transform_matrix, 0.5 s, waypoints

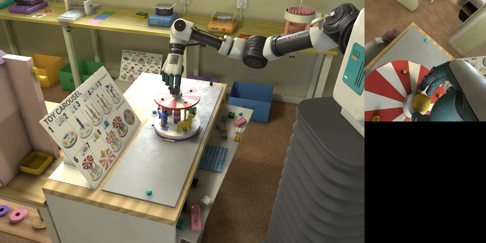R 470 -476 1003, 0 1 -100, 37 93 1, 35, tips 15 22 124, 24 72 125, 6 72 125, -10 41 66, -21 39 60. Base. Camera 601 656 1652, -11 -81 -58, -99 13 0
matrix: -0.930 0.368 0.003 0.470 0.368 0.930 0.007 -0.476 0.000 0.008 -1.000 1.003; gripper: 0.035; thumb: 0.015 0.022 0.124; index: 0.024 0.072 0.125; middle: 0.006 0.072 0.125; ring: -0.010 0.041 0.066; little: -0.021 0.039 0.060
base: 0.000 0.000 0.000

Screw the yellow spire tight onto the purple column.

matrix: -0.961 0.276 -0.004 0.469 0.276 0.961 0.001 -0.477 0.004 0.000 -1.000 1.003; gripper: 0.034; thumb: 0.015 0.024 0.124; index: 0.024 0.070 0.125; middle: 0.006 0.070 0.125
